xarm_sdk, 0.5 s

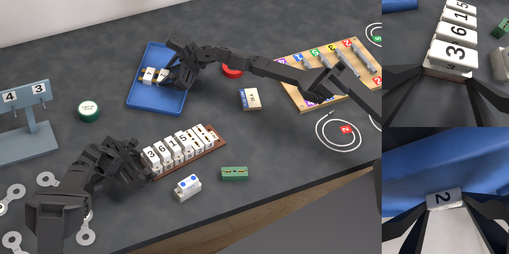R 716 -130 23, 55 54 -64, -71 70 -2, 49. L 473 57 19, 4 -69 -72, -100 -5 0, 65. Camera -353 466 1309, 53 -34 -78, -51 -86 3
right.set_servo_cartesian([716.1, -130.2, 22.9, -178.5, 50.4, -133.4])
right.set_gripper_position(631)
left.set_servo_cartesian([472.6, 57.4, 18.5, -179.8, -44.0, -87.2])
left.set_gripper_position(836)

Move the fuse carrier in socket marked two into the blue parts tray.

right.set_servo_cartesian([712.8, -131.6, 19.6, -179.0, 50.0, -134.0])
right.set_gripper_position(824)
left.set_gripper_position(756)
